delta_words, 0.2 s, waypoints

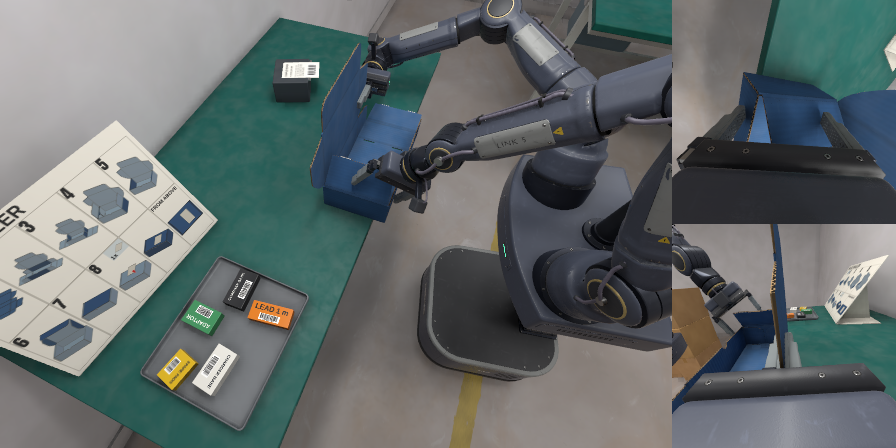R 49 575 699, -34 -1 -94, -94 0 34, 3. L 90 619 451, -47 85 23, -86 -50 9, 110. Base. Camera 711, -1 87 50, 100 1 0

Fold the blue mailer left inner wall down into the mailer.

R down 2 near 1 tipaway 1 tipright 1 close 3 L right 1 down 9 away 13 tipnear 4 cw 6 tipright 1 close 1 B500500500
